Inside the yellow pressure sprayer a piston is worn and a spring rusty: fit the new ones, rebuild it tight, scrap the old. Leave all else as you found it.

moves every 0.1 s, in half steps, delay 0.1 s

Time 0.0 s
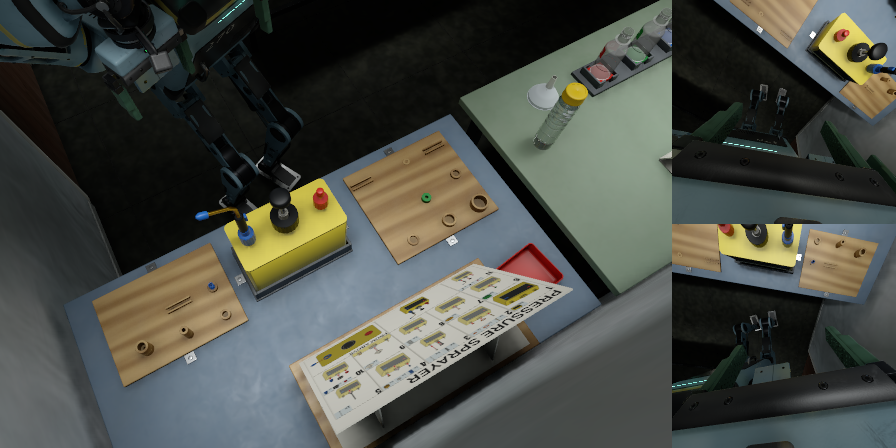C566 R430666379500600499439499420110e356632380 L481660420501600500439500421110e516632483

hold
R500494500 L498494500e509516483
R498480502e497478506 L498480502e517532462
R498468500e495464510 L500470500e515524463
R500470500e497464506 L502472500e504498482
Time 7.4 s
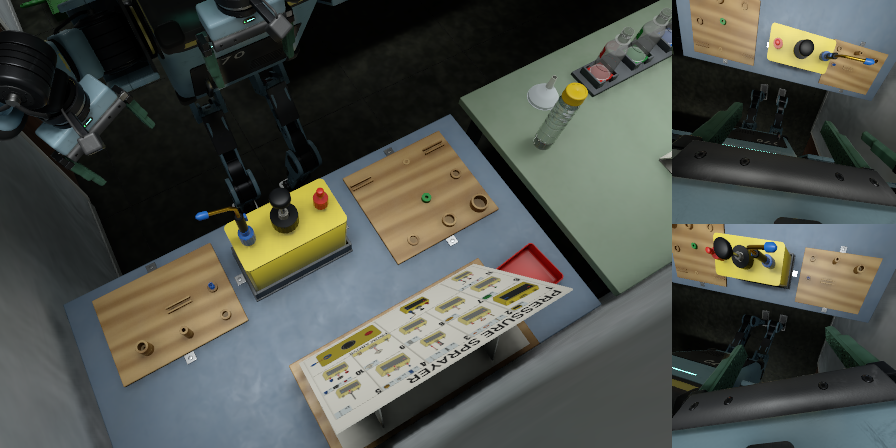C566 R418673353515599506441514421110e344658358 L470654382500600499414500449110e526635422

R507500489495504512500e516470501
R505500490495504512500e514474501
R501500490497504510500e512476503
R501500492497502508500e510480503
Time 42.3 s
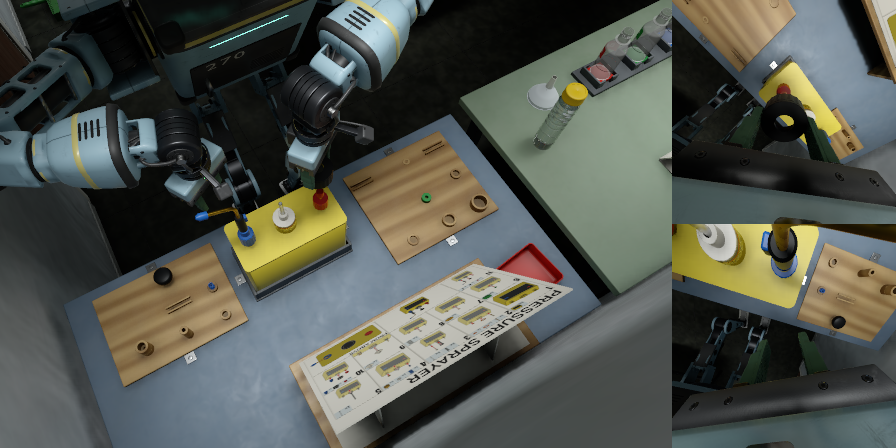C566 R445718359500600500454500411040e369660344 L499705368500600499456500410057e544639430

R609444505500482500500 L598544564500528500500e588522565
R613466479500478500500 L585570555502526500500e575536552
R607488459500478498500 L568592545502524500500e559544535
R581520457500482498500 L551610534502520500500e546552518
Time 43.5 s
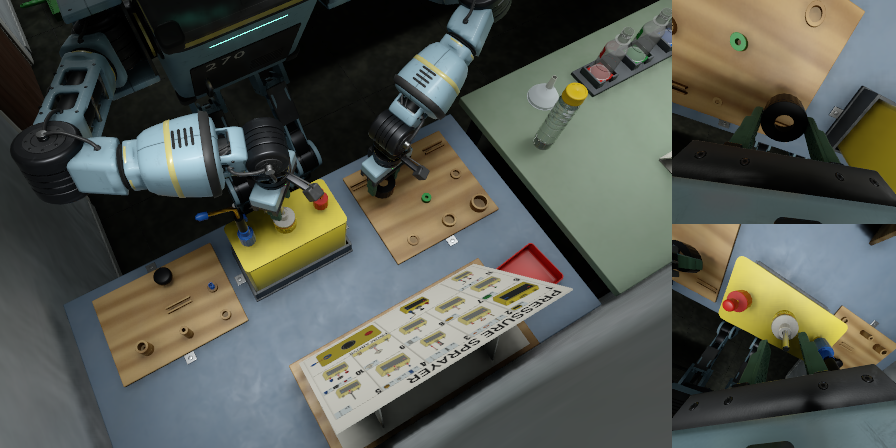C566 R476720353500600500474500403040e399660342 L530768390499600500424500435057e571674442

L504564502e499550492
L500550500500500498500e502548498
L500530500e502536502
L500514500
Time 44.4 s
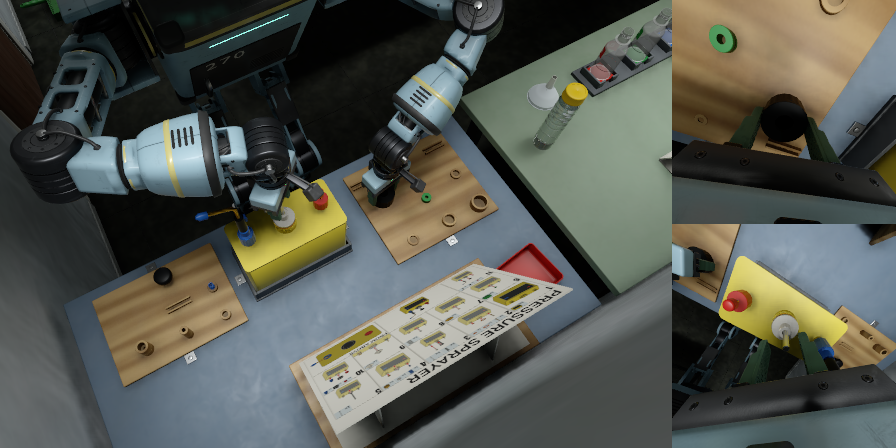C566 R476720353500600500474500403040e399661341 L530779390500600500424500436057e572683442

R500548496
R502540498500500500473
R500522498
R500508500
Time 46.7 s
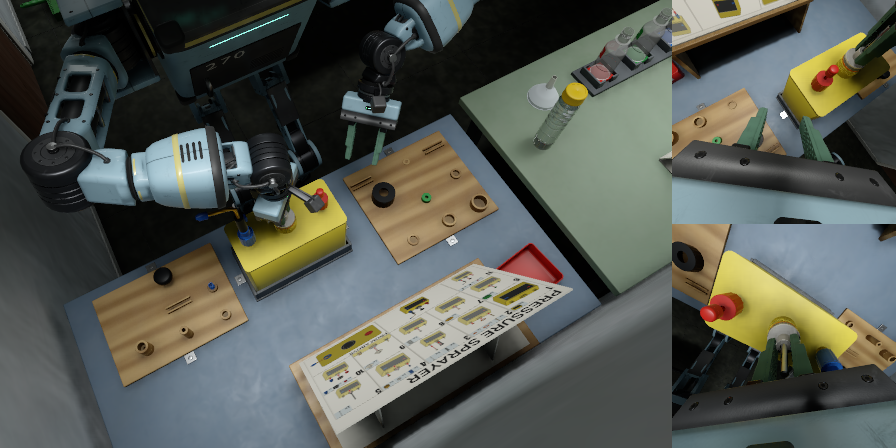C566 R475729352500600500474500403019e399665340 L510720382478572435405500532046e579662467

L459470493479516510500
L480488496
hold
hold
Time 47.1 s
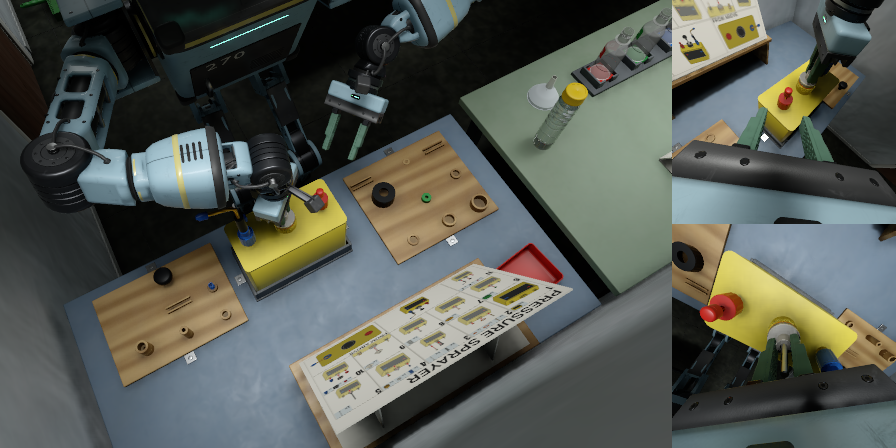C566 R475729352500600500474500403019e399665340 L502714381467562428409500542046e580665467

hold
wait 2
R500476500
R500448500
R500414498e495458510
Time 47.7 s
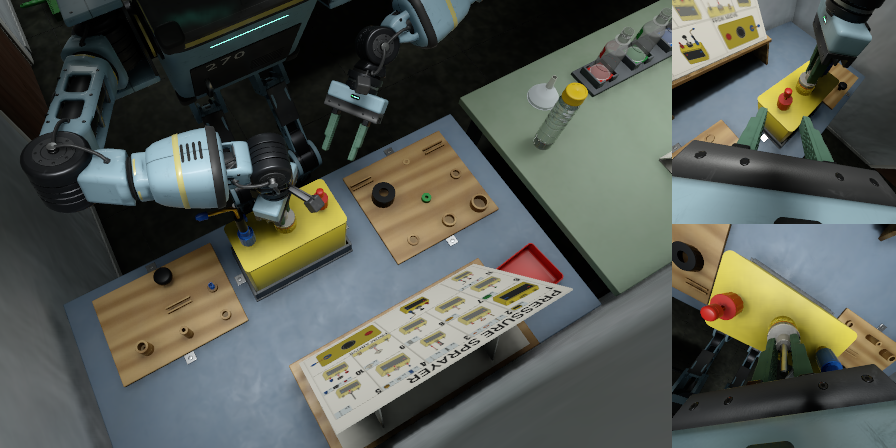C566 R475726352500600500474500403019e399663341 L502715380467562428409500542046e580665467

R502398498e497450514
R512408499e507454515
R524440496
R551476488
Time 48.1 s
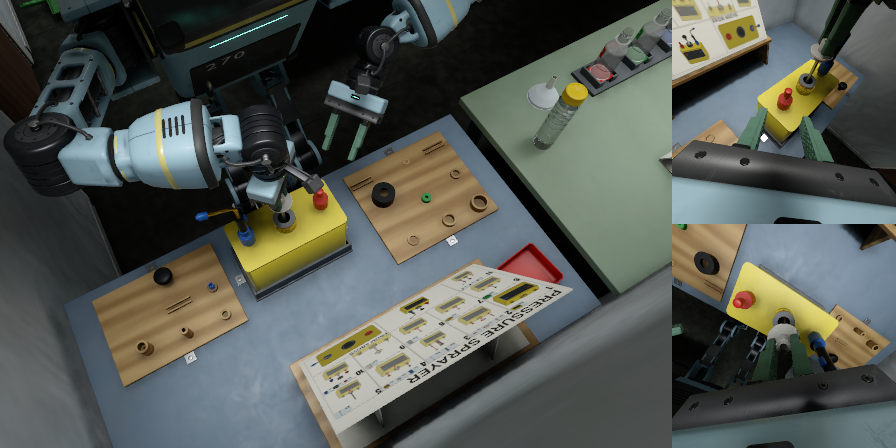C566 R477707352500600500474500403019e401654344 L502714381467562428409500542046e580665467

R571512482
R561554487
R534582493
R510592497e513540491
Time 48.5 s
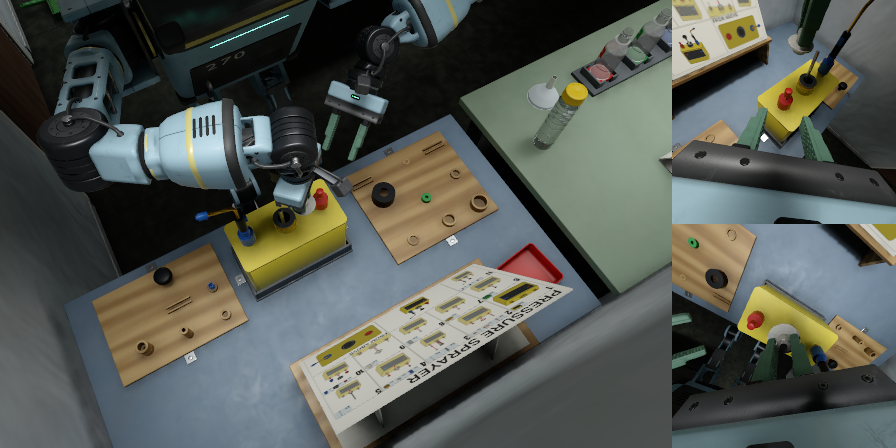C566 R489712349499600500474500403019e412660344 L503715381467562428409500542046e580665467

R502586500e503534492
R500576502
R500564502
R500546500
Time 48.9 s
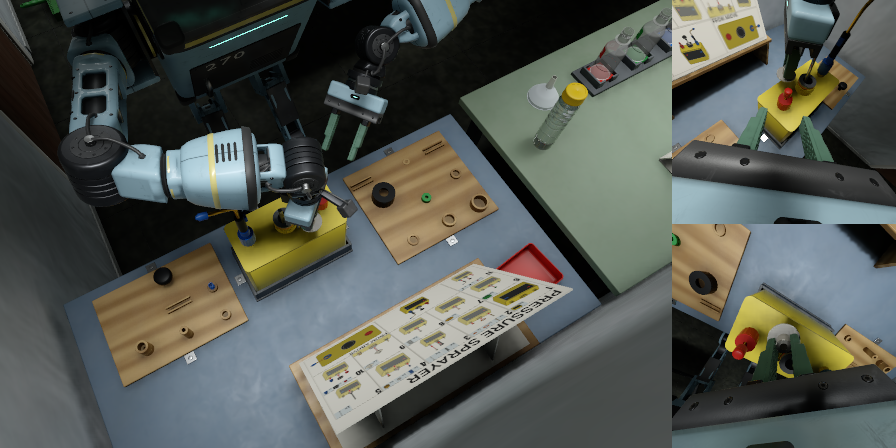C566 R490730349500600500474500403019e413667342 L502714381467562428409500542046e580665467

R500528500
R498514500
hold
hold
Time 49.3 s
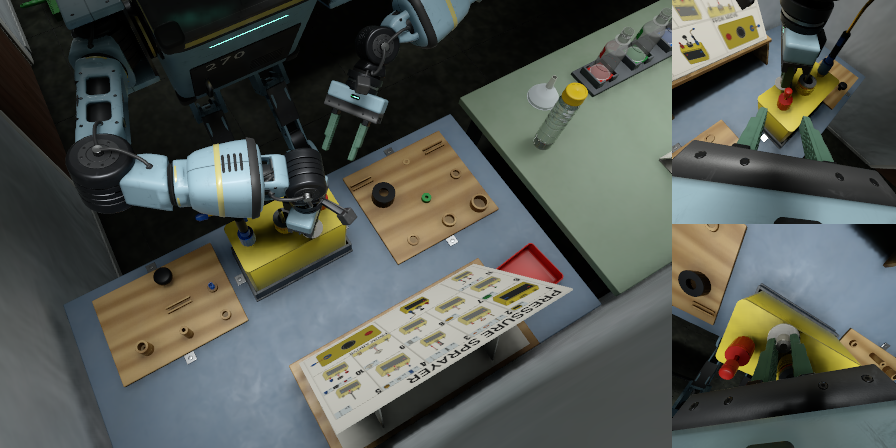C566 R490735349500600500474500403019e413669342 L502714381467562428409500542046e580665467

R500502500
R500502500502500500515
hold
R500500500500500500500
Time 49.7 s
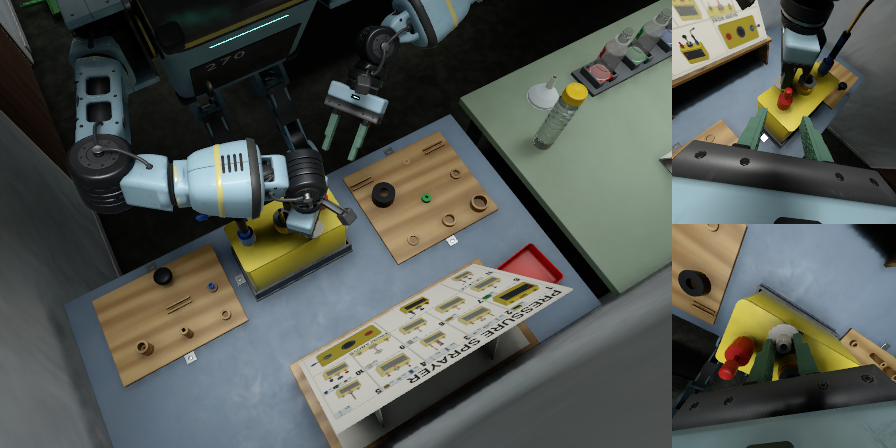C566 R490735349500600500474500403034e413669342 L502715380467562428409500542046e580665467

hold
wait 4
R500496500
R500478500
R500454500
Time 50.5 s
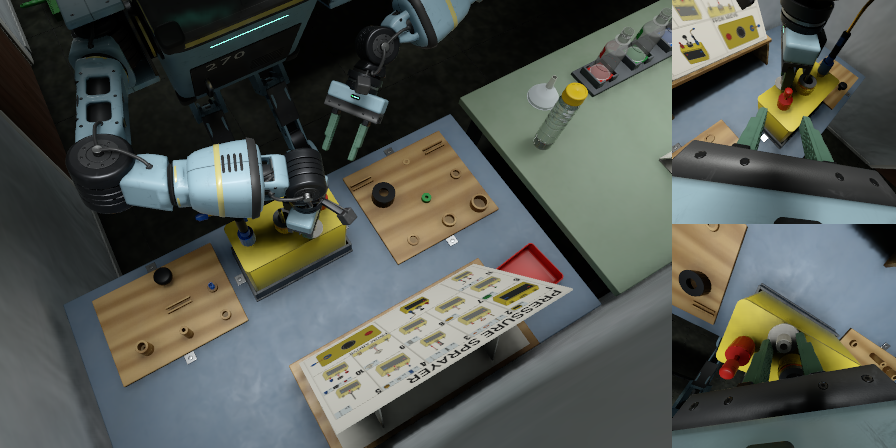C566 R490733349500600500474500403034e413668342 L502714380467562428409500542046e580665467

R500422498e497458508
R498400500e495444512 L496498498
R494404502 L479494490
R482424503500500500504 L458490477
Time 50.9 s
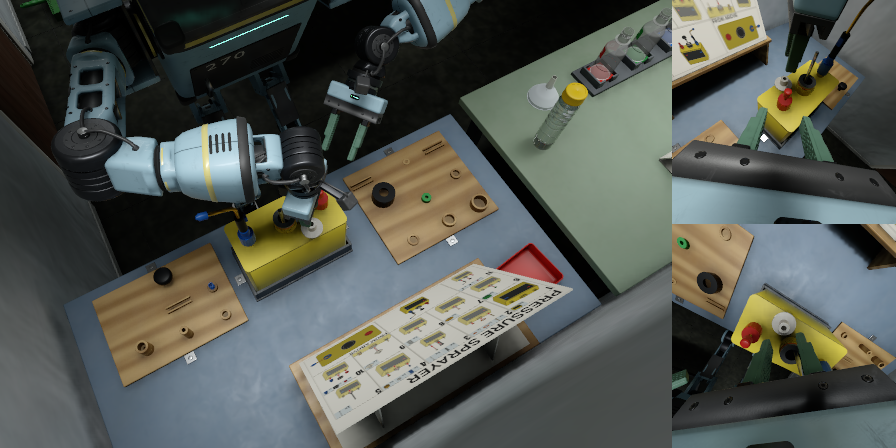C566 R489715349500600500474500403034e412659344 L501714380467562428409500542046e579664464

R454456508 L430486460e467486412
R433480514 L411490445e451486390
R437494513 L415510437e443502388
R459498509 L435534439e450522408
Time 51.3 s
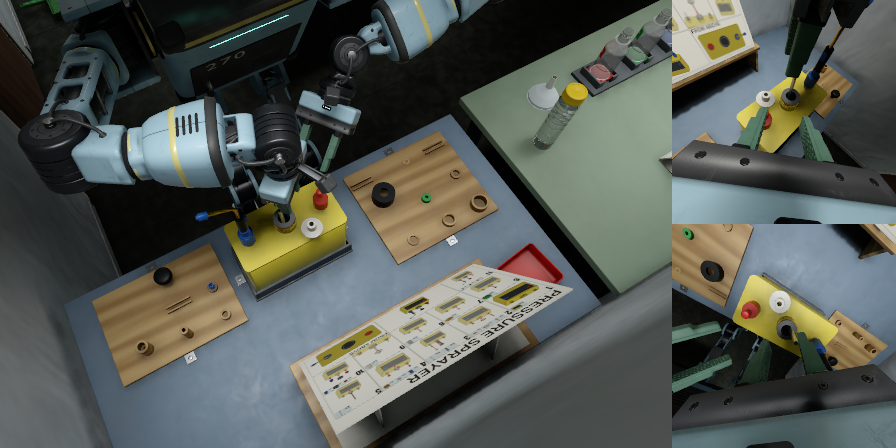C566 R478708351500600500474500403038e401656343 L484713369467562429409500542046e569662443

R482500505 L464538455
L486530471
L497518488
hold
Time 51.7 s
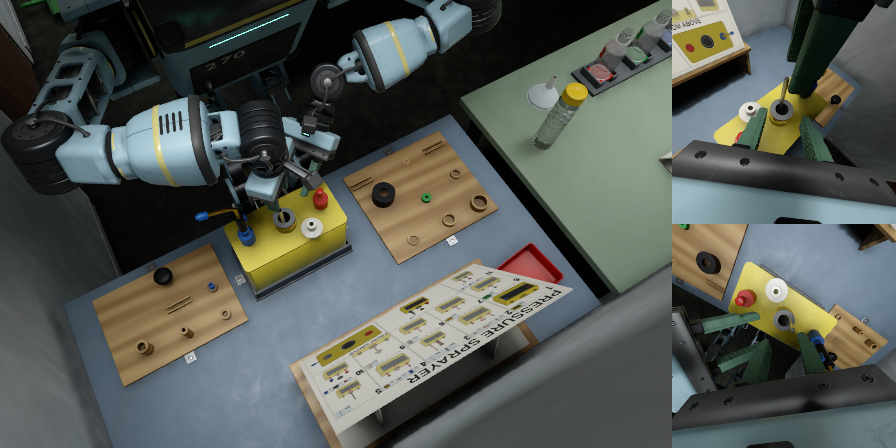C566 R476708352500600500474500403038e398655343 L479719362467562429409500542046e565667434

hold
hold
hold
R501516486508500501500
R500532474516500501500
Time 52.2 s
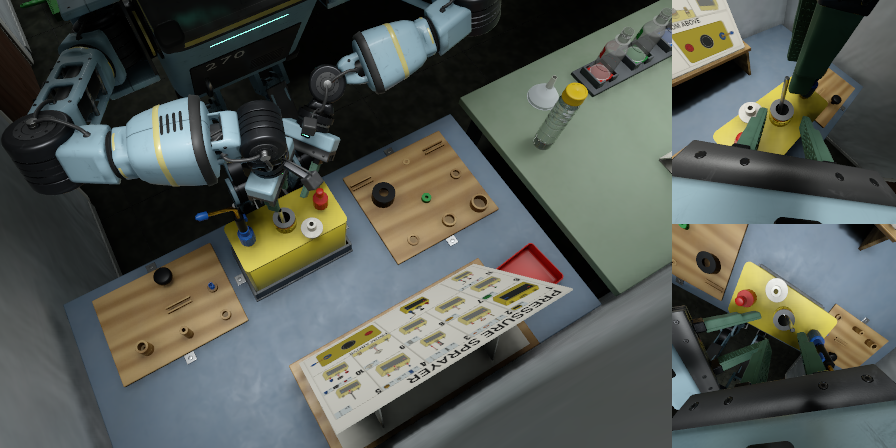C566 R476709351500600502474502403038e399657343 L479719362467562428409500542046e565668434

R498542480514500499500
R499538492506500500500 L500500498
R500524500
hold
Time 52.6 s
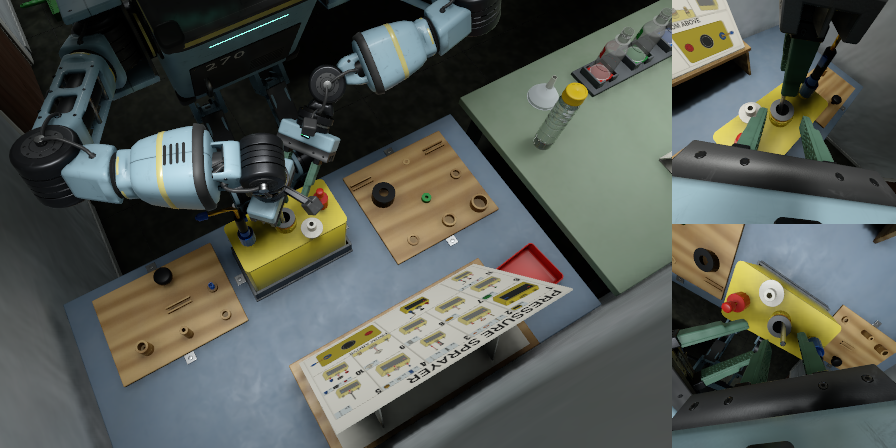C566 R475717348500600509474508404038e398662341 L479719362467562428409500542046e565668434

hold
R500500500500500500470
hold
hold
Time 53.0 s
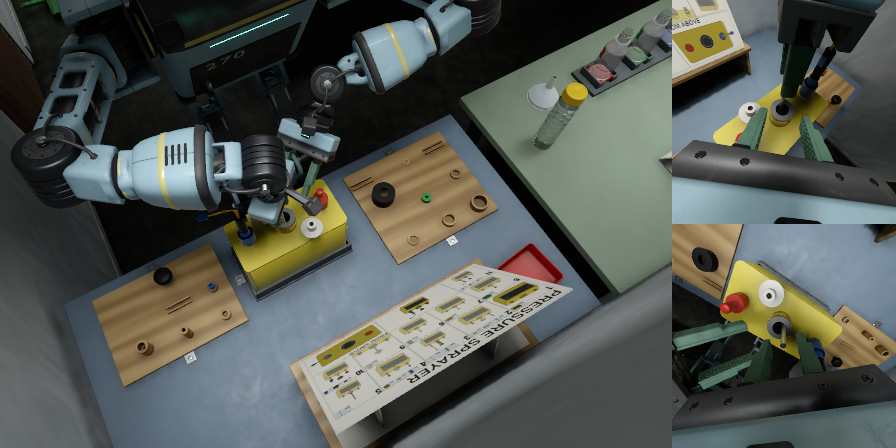C566 R475717348500600509474508404019e398662341 L479719362467562428409500542046e565668434

hold
hold
hold
R500498500500500500497
hold
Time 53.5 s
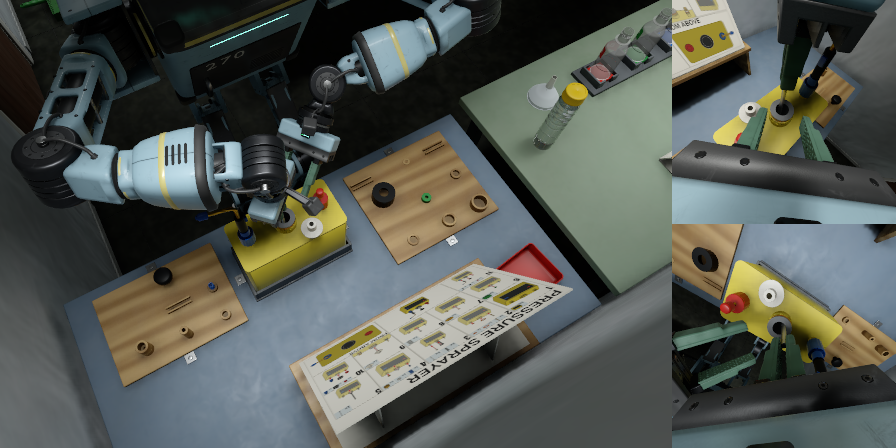C566 R475717348500600508474508404007e398662341 L479719362467562428409500542046e565668434

hold
hold
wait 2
R501486508496500500500
R499470514490500499500
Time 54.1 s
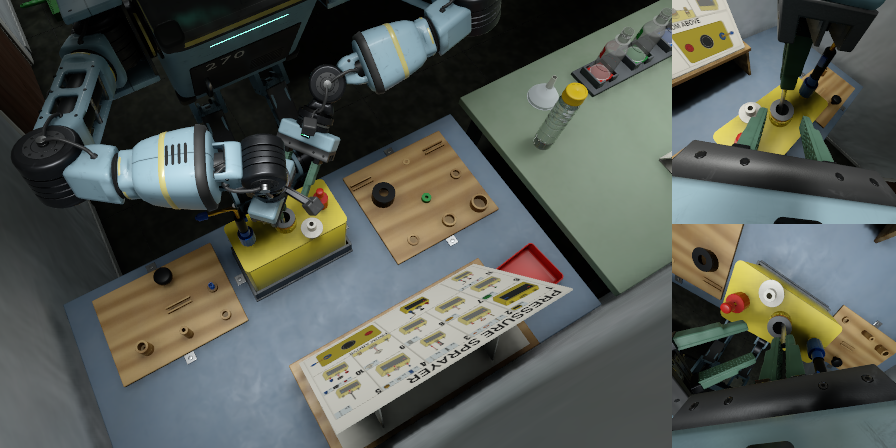C566 R475716349499600507474507404007e398661341 L479719362467562428409500542046e565668434

R499456516488500499500e499466510
R499448512490500501500e501464512
R501444508e505468512
R500440502e501468512
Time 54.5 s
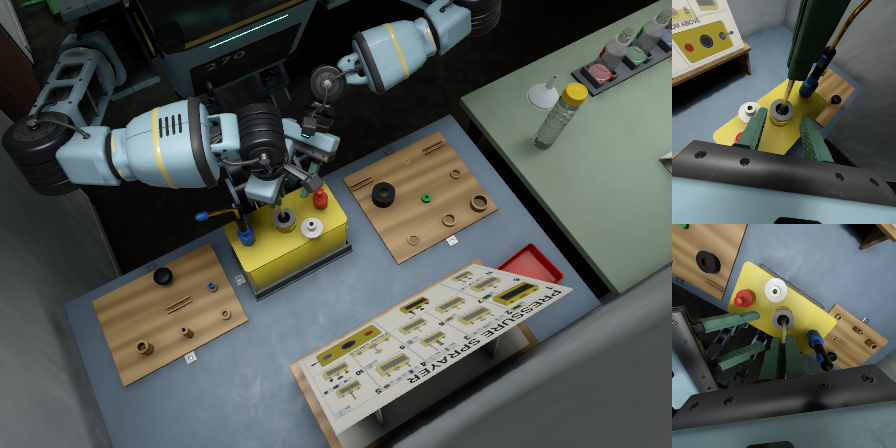C566 R475705352500600500474500403007e399654343 L479719362467562428409500542046e565668434

R500440500
R500444500
R502454500
R502466500
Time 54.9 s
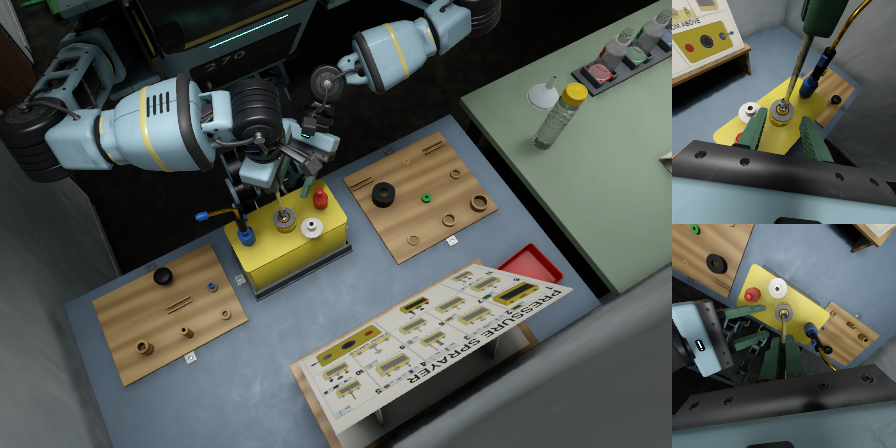C566 R475693352500600500474500403007e399649346 L479719362467562428409500542046e565668434

R500482500
hold
hold
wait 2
L493510489500502500500
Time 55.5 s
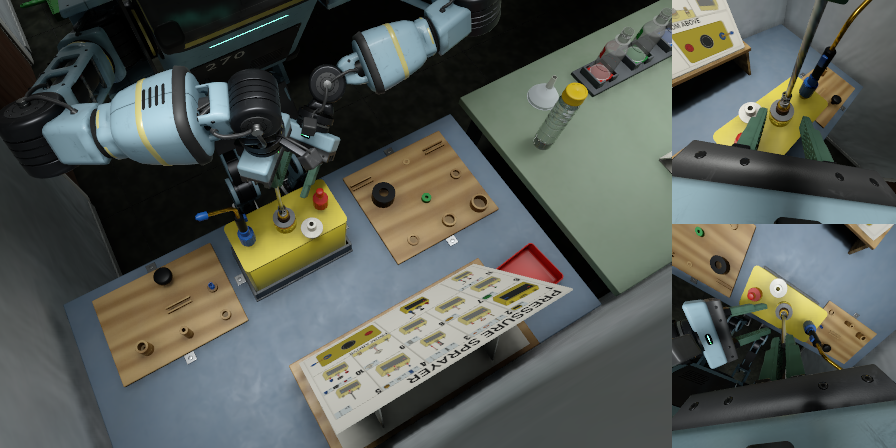C566 R475691352500600501474500403007e399648346 L479719362467562428409500542046e565668434

L488520475
L483528465
L483528461
L485526467
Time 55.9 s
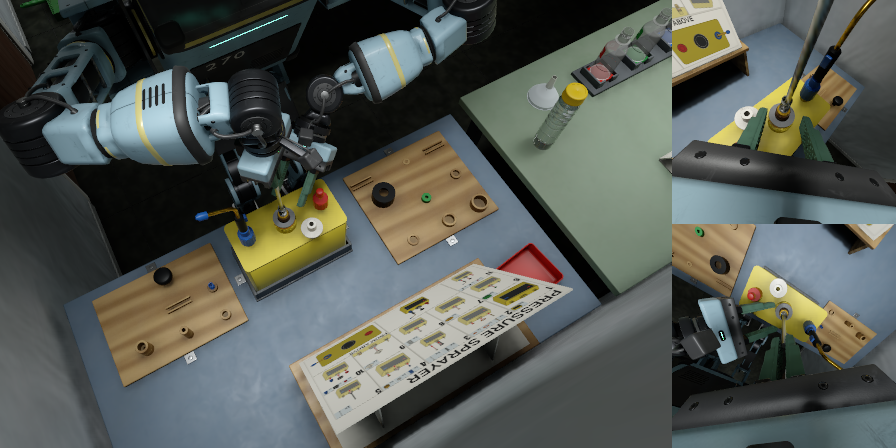C566 R475691352499600501474500403007e399648346 L476724356466562429410500543046e561672429

R500500500 L490518477e482508481
L495510488
hold
hold
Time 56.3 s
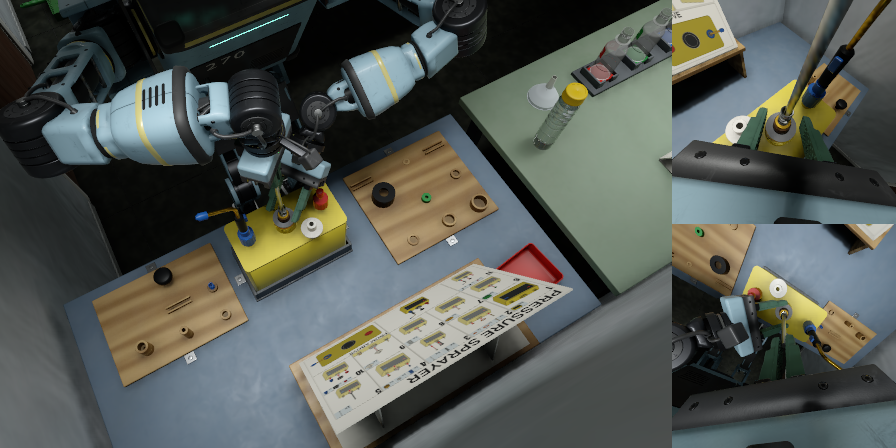C566 R475691352500600501474500403007e399648346 L474727352466562429410500543046e559673426

L500498500498500500473
hold
L500500500
hold
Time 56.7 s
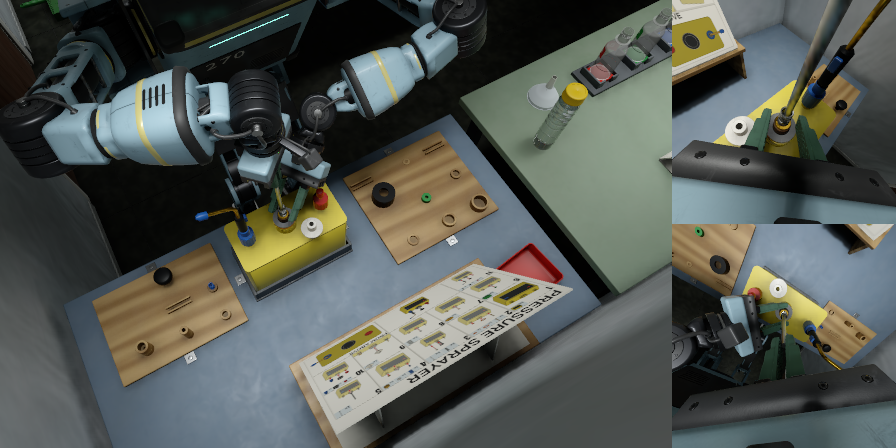C566 R475691352499600501474500403007e399648346 L474727352466561428410500543024e559674426

hold
hold
L500500500502500500494
hold
hold
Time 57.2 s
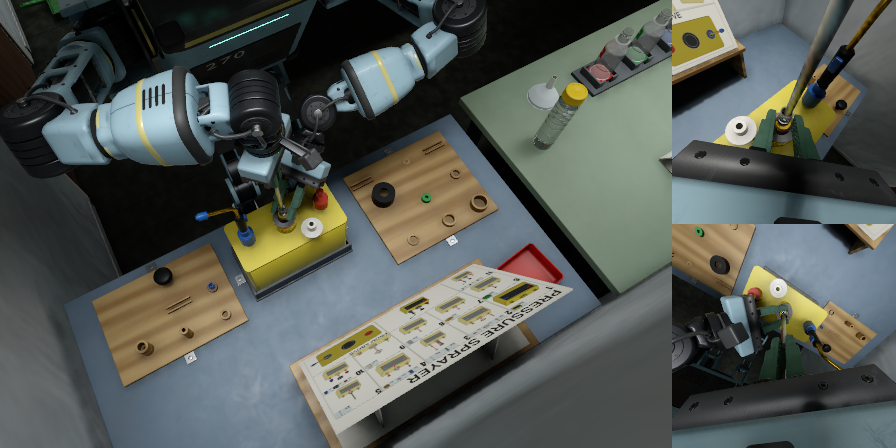C566 R475691352500600501474500403007e399648346 L474727352466562429410500543023e559673426

hold
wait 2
R500522500
R500544500
R500562500
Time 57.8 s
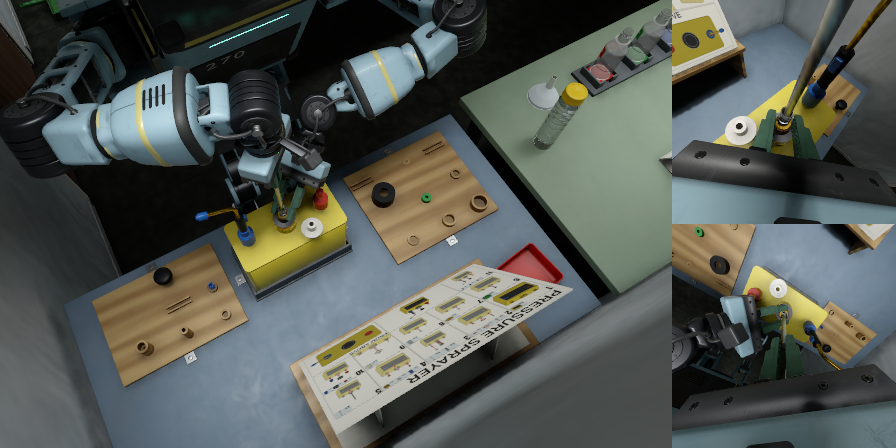C566 R475694352499600501474500403007e399651345 L474727352466562429410500543023e559673426

R500566500e495524490
R498570502e495526490
R498568502e497528490
R500560500e501524492
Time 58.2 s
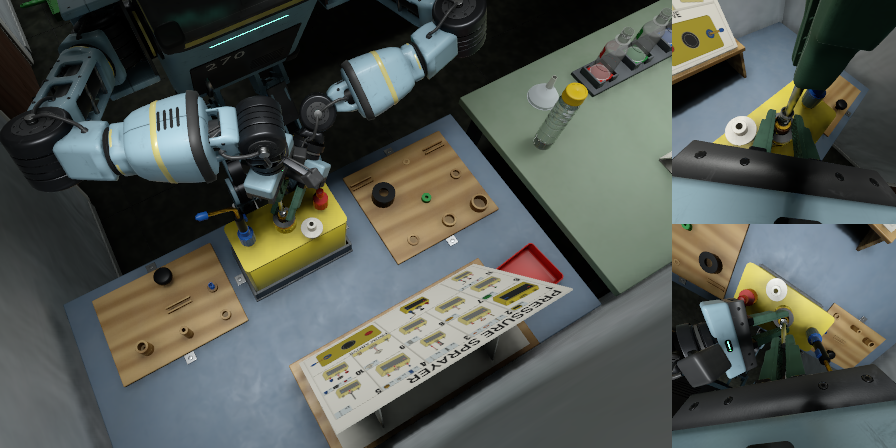C566 R475709352500600500474500403007e399657343 L474727352466562429410500543023e559673426

R500544500e500518494
R500524500
hold
hold
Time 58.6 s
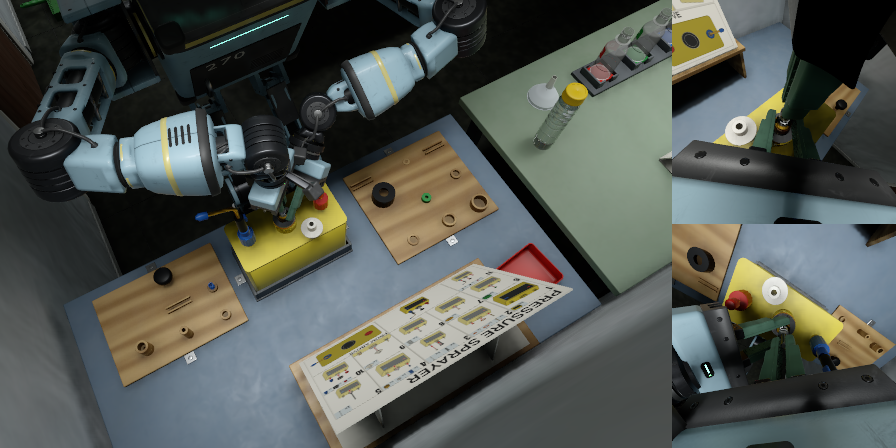C566 R475717352500600500474500403007e399659342 L474727352466562429410500543023e559673426

R500500500500500500519
R500500500
hold
hold
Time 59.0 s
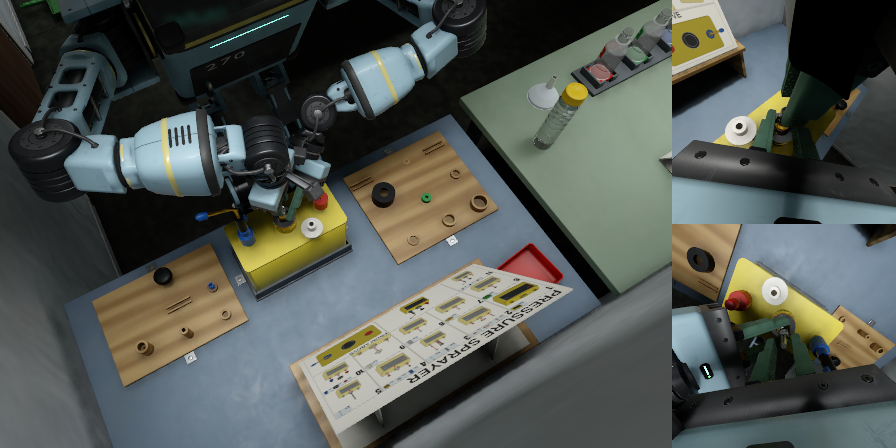C566 R475717352500600500474500403026e399659342 L474727352466562429410500543023e559673426

R500494500 L500496500
R500472500 L502478498
R496450500 L502458498
R481440508500506500500 L502442498
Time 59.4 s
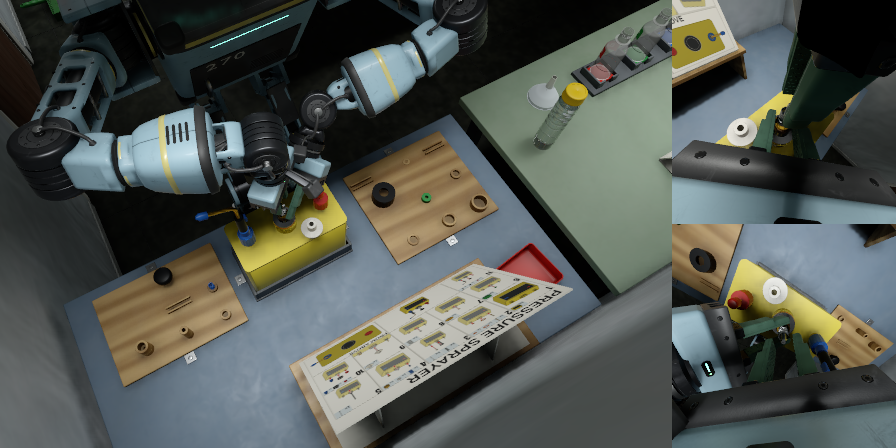C566 R475711352500600501474500403026e398657342 L475722352466562429409500542023e559670427

R459442515500512500514e484486505 L500434500e497446512
R434458526500520500500e437474509 L500430502e495442514
R412476531500526500500 L500434506e497448518
R403486536500528502500 L508452519e510466525
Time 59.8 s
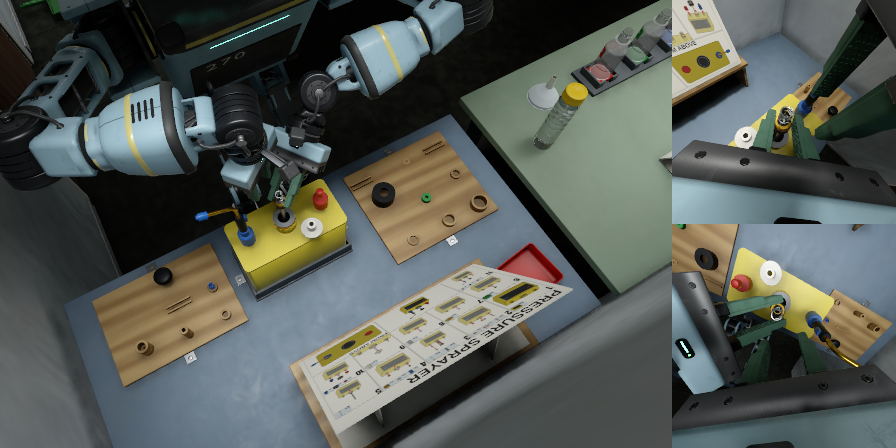C566 R462702357500600500461500408040e386652344 L475708352466562429410500543023e558659430

R409488536500528502500 L513482539e520488528
R428490528500522500500 L518500549e529500532
R451492518500516500500 L516508551e527504530
R477498510502508502500 L514526545e524516522
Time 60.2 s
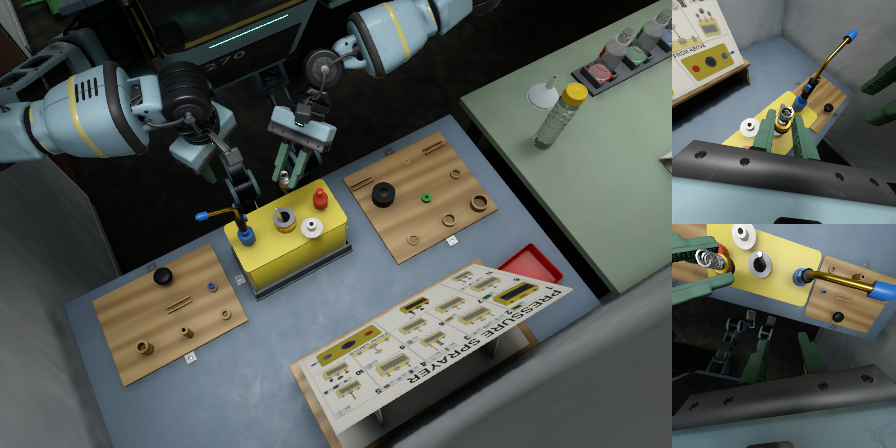C566 R446700362501600499446500416040e370651347 L478707362466562429410500543023e563657437

R492500503 L513542535e521534512
L508556521e516544501
L503568508e509552489
L500570502e505556488
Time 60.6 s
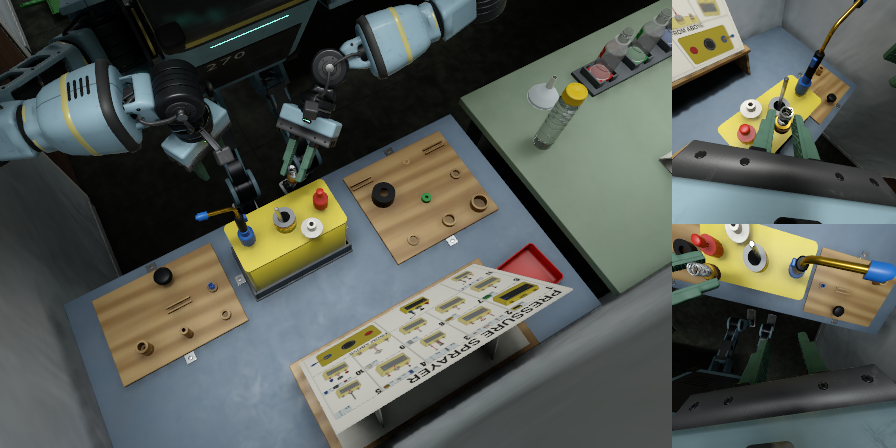C566 R445700363500600500446500416040e370652347 L480718367466562429410500543023e567666437

L500570500e503558488
L500568500e501558490
L500564500e499554492
L500552502e498542494
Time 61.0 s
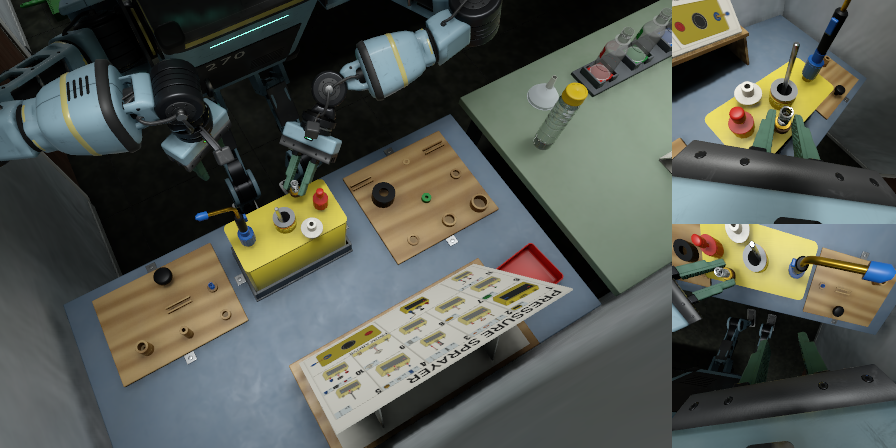C566 R446699363500600500446500416040e370651348 L480732367466561429410500543023e567678435

L500534500
L500516500
hold
hold
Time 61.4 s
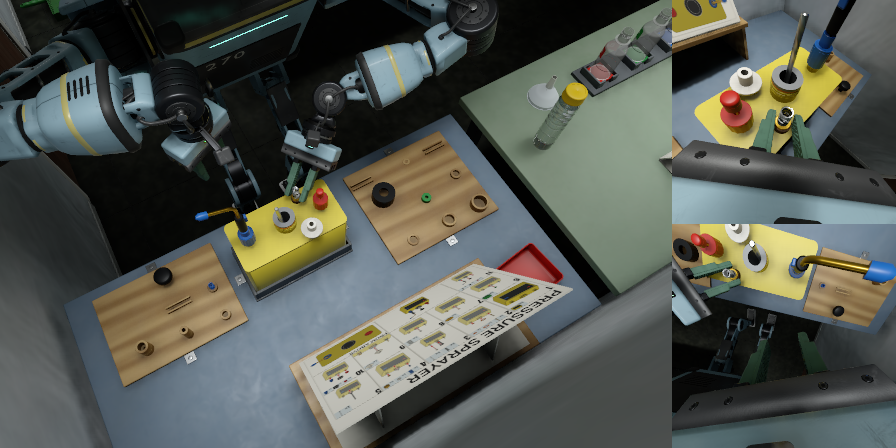C566 R445700363500600500446500416040e370651347 L480736367466561428410500543023e567682435

L500502502
L502500500502500500512
hold
hold
hold
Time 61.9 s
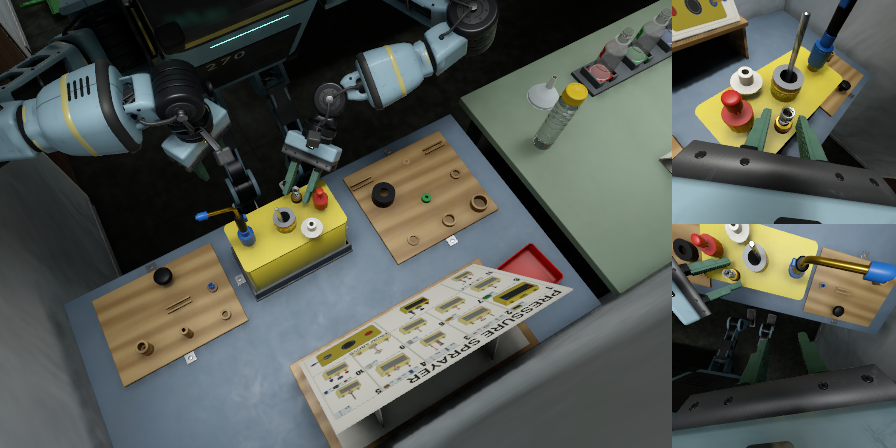C566 R445700363500600500446500416040e370652347 L480736367466561429409500543035e567682435

hold
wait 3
L500498504
L505486516
L514472527502498498500
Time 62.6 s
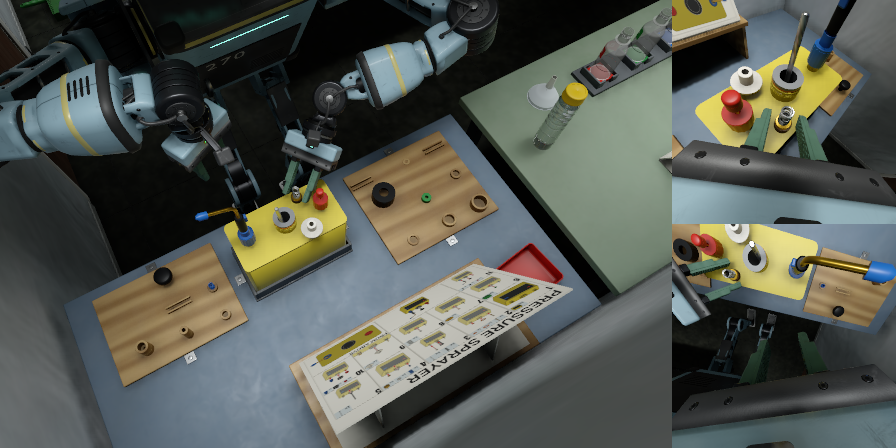C566 R445700363500600500446500416040e370652347 L480735368466561429410500543035e568681436

L520454528512490495500
R502500502500500500496 L522440524525480490500
R518504503500496500500 L525440514537472487500e467384491
R534508503500490500500 L531446507543468486500e463398491
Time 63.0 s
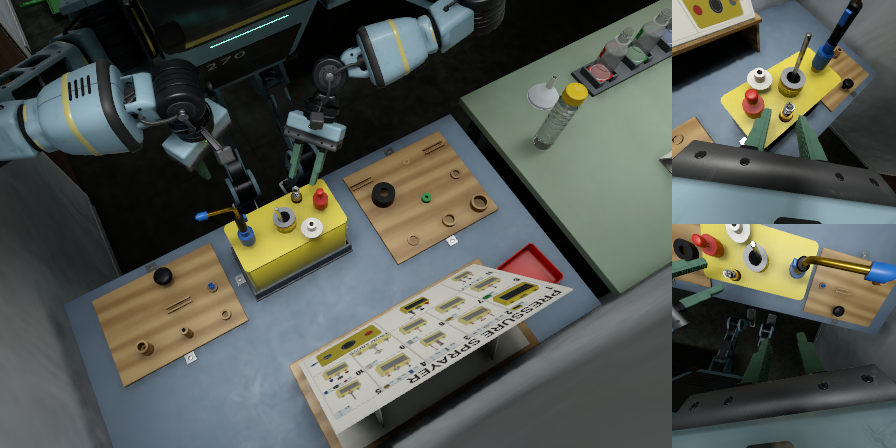C566 R447700363500600500446500416036e372651347 L485724373479574436405500531035e566664437

R555512506500486500500 L545456504547468488500e476440496
R585518509500478500500 L575484514553468492500e499478510
R611522513500472498500 L606504519558470493500
R620534514500470498500 L622524522558474497500
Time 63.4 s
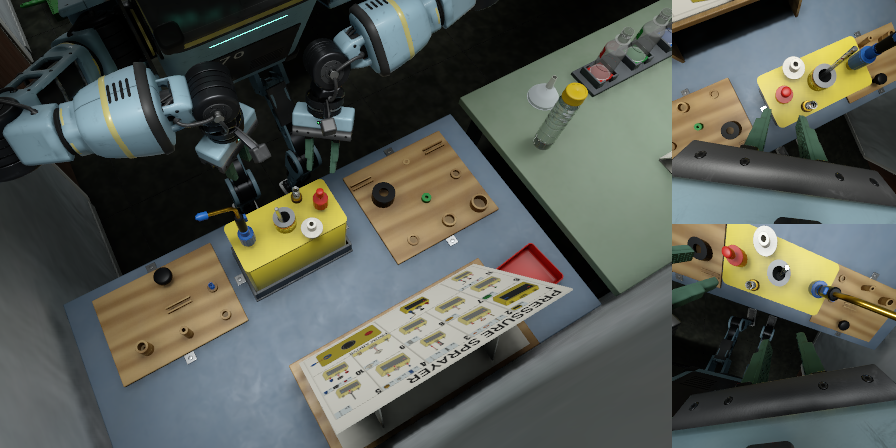C566 R464703365500600500460500408036e390651345 L501719375498594466400500507035e564656439

R605548511500474498500 L620536522550476500500
R569574508500482500500e574530498 L616548523540480501500e530530526
R537586505500490500500 L612560523528482502500e531534532
R512572501 L604572522516486501500e531540534
